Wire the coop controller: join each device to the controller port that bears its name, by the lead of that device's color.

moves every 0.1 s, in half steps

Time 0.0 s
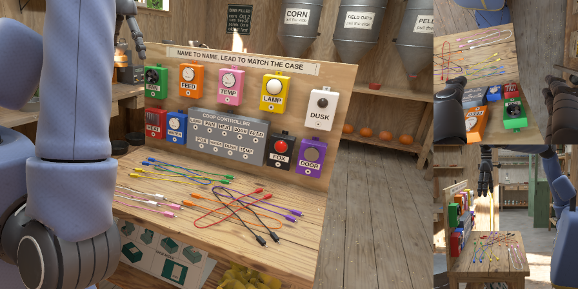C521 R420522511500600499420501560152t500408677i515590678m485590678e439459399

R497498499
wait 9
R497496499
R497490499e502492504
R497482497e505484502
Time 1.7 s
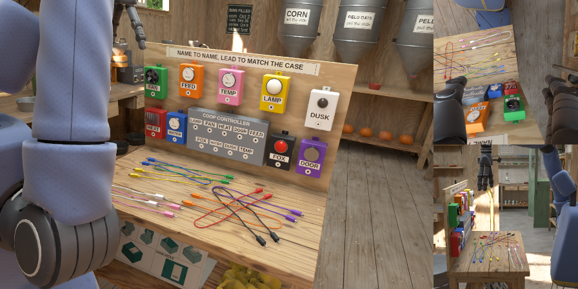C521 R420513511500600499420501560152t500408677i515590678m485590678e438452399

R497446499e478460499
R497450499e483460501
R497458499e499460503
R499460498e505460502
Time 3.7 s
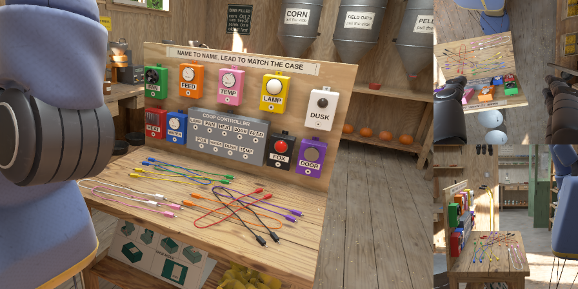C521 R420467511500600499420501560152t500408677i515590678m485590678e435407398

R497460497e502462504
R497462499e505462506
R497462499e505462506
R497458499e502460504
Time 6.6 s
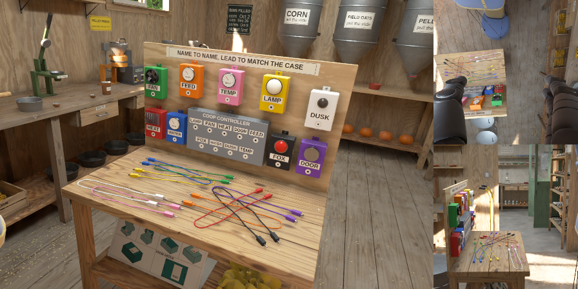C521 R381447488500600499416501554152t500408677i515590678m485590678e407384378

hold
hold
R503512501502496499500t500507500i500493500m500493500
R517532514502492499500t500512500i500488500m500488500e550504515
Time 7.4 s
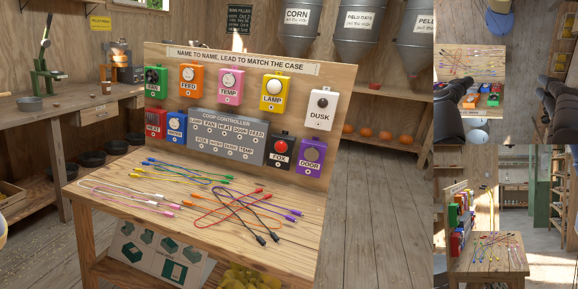C521 R386460491502600500409501542127t500424677i515573678m485573678e426386383

R519570509505476498500t500506500i500488500m500488500
R520572511505476498500t500507500i500487500m500487500
R520572511504476498500t500508500i500488500m500488500
R521574513504476498500t500508500i500488500m500488500
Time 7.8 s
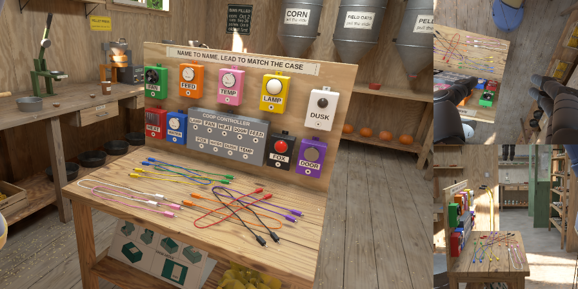C521 R391477494503600504403502523104t500432677i515558678m485558678e441391388

R521572513504478498500t500509500i500488499m500488499e548522520
R520572511504476498500t500509500i500488495m500488495e543520518
R520572511504476498500t500510500i500488489m500488489e544524520
R520572511505478498500t500510500i500487484m500487484e545526522
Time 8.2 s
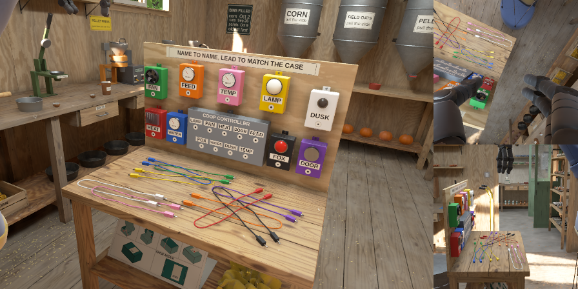C521 R397494497503600506400503505077t500443677i515542673m485542673e451396392

R521572513506476499500t500509500i500489487m500489487e543526522
R523572512504476500500t500511493i500490493m500490493e542526521
R523572512504476500500t500512488i500490498m500490498e538528522
R521572513504476500500t500512484i500488500m500488500
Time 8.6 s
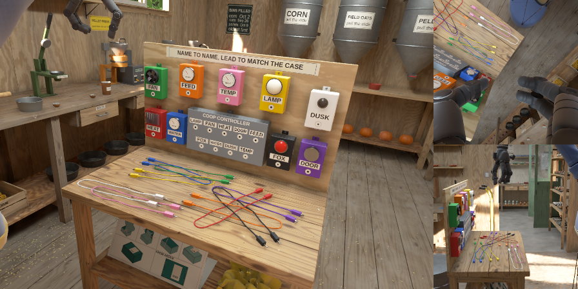C521 R403510500502599510401504487050t500457671i515529661m485529661e460401396

R520572511504478498500t500512488i500494500m500494500
R521572513506478499500t500509493i500494499m500494499
R521572513506476499500t500507498e535530519
R523572512504476500500t500505500e529530522
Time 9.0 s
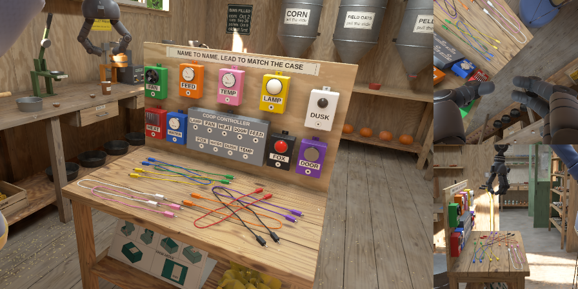C521 R408527503501599513405505469029t500470658i515521660m485521660e467407401

R522572510504476500500t500505500i500499500m500499500e530532524
R523572512504476500500t500507500e533536525
R523572512504476500500e533538525
R523574512504476500500t500501499i500499500m500499500e533540525
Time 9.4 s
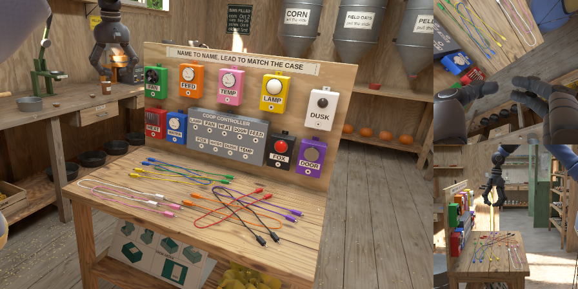C521 R414544506497599516413505452021t500477659i515520660m485520660e473415406

R521570513505478502500t500503498i500496499m500496499e532540523
R523570512505478502500t500501500i500499500m500499500
R523570512504476500500t500505499i500497499m500497499
R523572512504476500500t500501501i500502501m500502501
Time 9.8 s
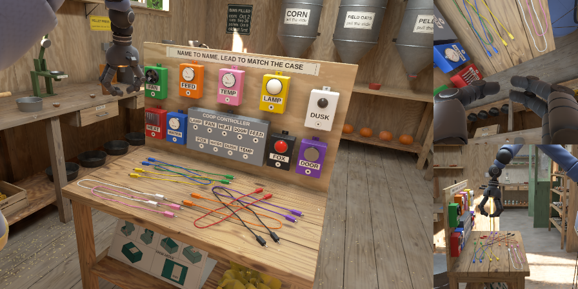C521 R419561509493598517423506437016t500479658i515517659m485517659e480423411

R523574512504476500500e527544527
R523574512505476502500
R523572512505478502500i500501500m500501500e542562525
R523572512505478502500e554580524
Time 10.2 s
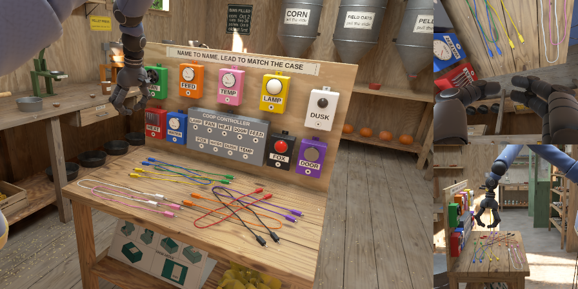C521 R424576511489598518434507425017t500479658i515519660m485519660e487434417

R524572514503476503500e558588522
R524572514503476501500e547580523
R523572512504478500500e548582518
R521572513505478502500e544584515
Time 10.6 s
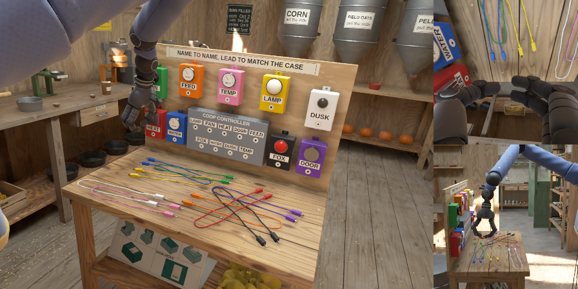C521 R430592514484597518449507414018t500479658i515519660m485519660e498452421

R523572512503478503500e538582516
R524570515503478501500e539588513
R522574514503480501500
R517572514503482503500
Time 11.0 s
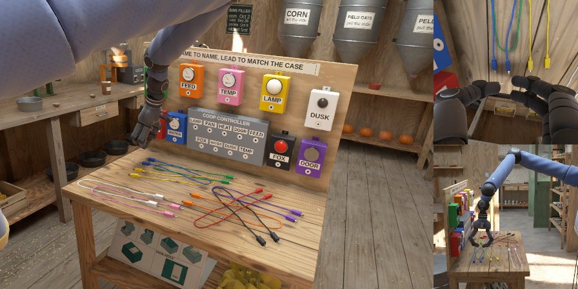C521 R436611518478596516466508406018t500479658i515519660m485519660e505470425

R514558516503484501500e518566512
R510548513503488501500e519568509
R506536508e512552508
R504524505502498499500e503532507
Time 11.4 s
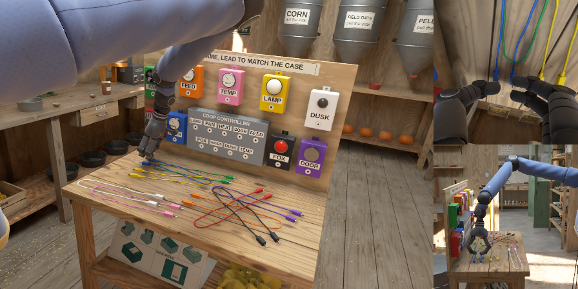C521 R438622521475596515475509404018t500479658i515519660m485519660e508482427

R501510502
R498500501
hold
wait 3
R496496500
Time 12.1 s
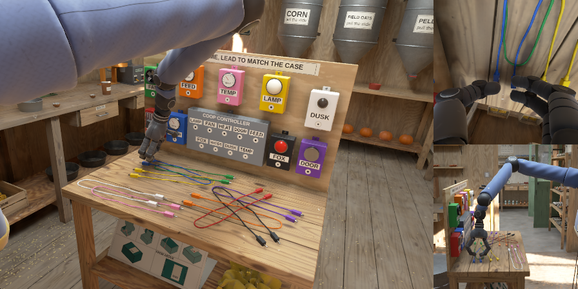C521 R439625521476596516475509404018t500479658i515519660m485519660e508483427

R495494498
hold
hold
hold
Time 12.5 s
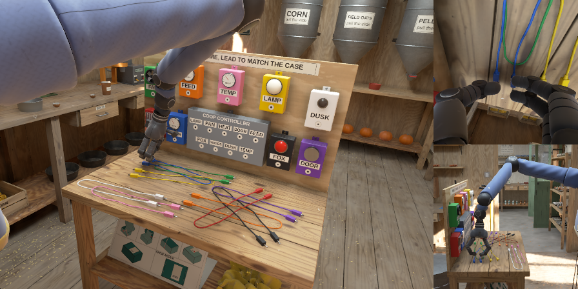C521 R439624521476596516475509404018t500479658i515519660m485519660e508483427

R497498503499506492500t500492500i500508500m500508500
R496498506497512484500
R493498510496516476500i500507500m500507500
R491500510492522468500
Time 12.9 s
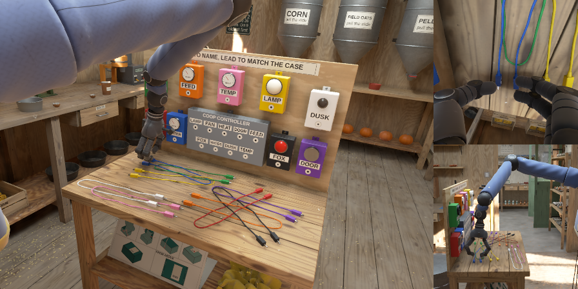C521 R439624523487598515469511406032t500472659i515526660m485526660e501480432

R493500514489528461500e398494572
R495500518487530456500e395528578
R494500516487526460500e397538572
R494502511488522468500
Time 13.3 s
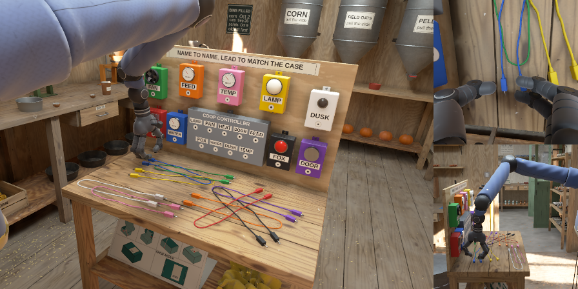C521 R439625526520598505452514413034t500471658i515527660m485527660e481483447

R497500508489518476500
R495498504492512482500
R496498502
hold
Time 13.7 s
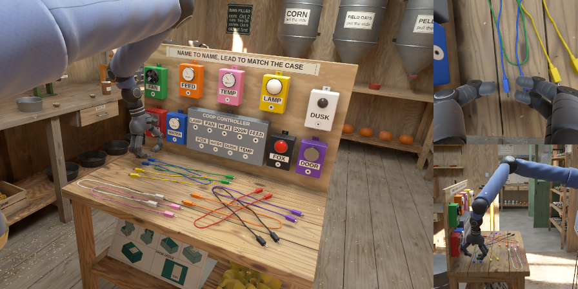C521 R439625527530595498447515416034t500471658i515527660m485527660e467484453

hold
hold
R499498498500496504500t500506500i500496500m500496500
R499498498502492510500t500507500i500495500m500495500
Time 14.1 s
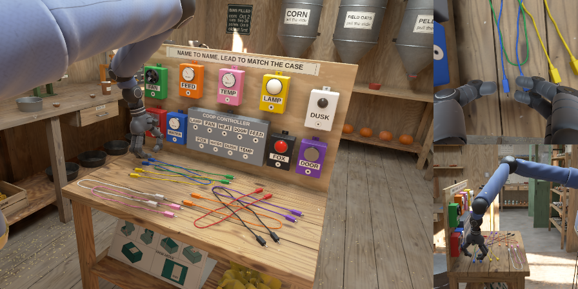C521 R439625527528596499449514415030t500474659i515526660m485526660e468484453

R502498499506488517500i500495500m500495500
R501500497507484521500i500495500m500495500
R504500498509482525500
R504502498508482527500t500499499i500498499m500498499
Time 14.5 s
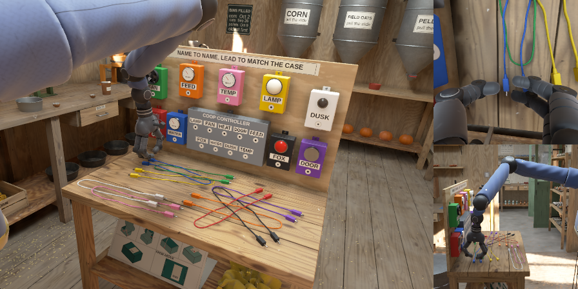C521 R440626527512599507457511410020t500478658i515520660m485520660e482484446

R504502498508482527500t500505497i500495498m500495498
R502500499508480527500t500500499i500499500m500499500
R502500499508480527500t500504499i500496499m500496499
R502500499507482525500t500499502i500502501m500502501e561524460
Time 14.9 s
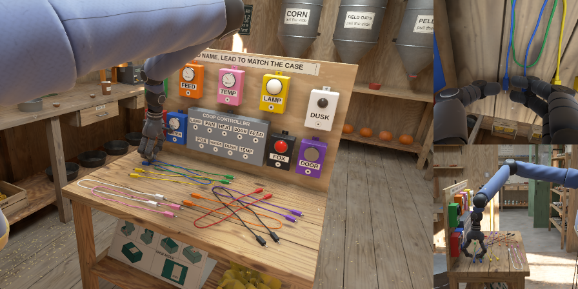C521 R440627527491599512469508405015t500480657i515517659m485517659e498488437

R502502499508484523500
R502504499506486519500i500502501m500502501
R502504499505490515500
R501500502504494509500
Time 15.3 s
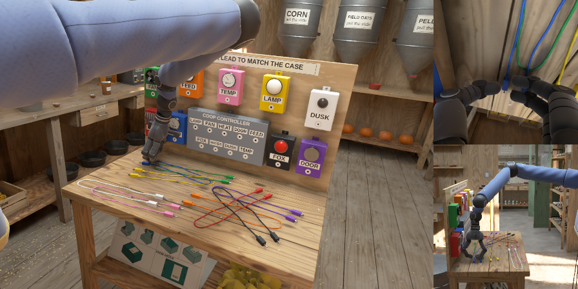C521 R441628527477596514477509403017t500480658i515519660m485519660e507492430

hold
R497498499501500502500t500499500
hold
hold
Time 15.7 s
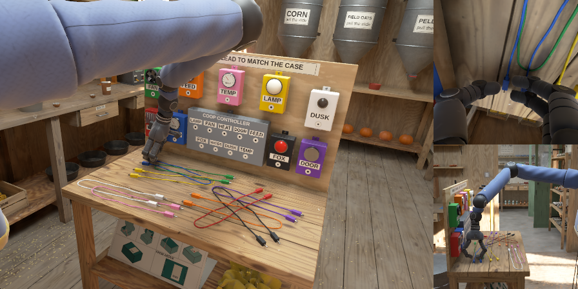C521 R441628527476596515477509403018t500479658i515519660m485519660e509493429

R500504500499500503500
R499512503
R501516502
R501516502
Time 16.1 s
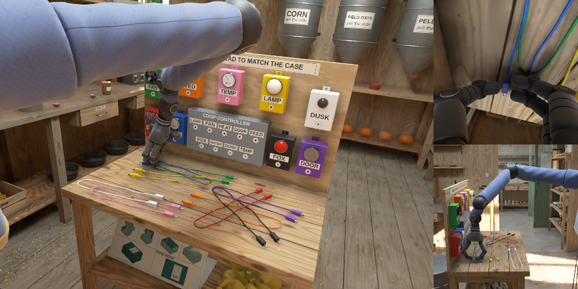C521 R441631527475596514478509403018t500479658i515519660m485519660e509495430

R501510502
R499506503
hold
Rm500501501
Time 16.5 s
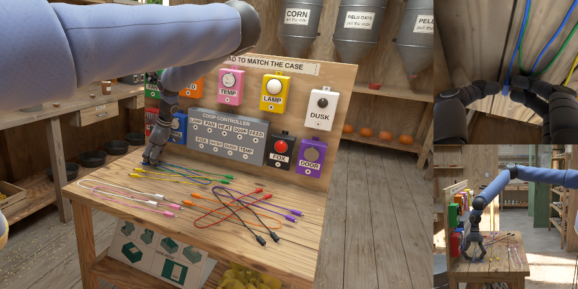C521 R441631528475596514477508403018t500479658i515520660m485519659e508496430

Rt500499501
R500504500
R500506500t500504500i500496500m500497501
R500508500t500505500i500495500m500496501
R501510502503500501500t500505500m500496501
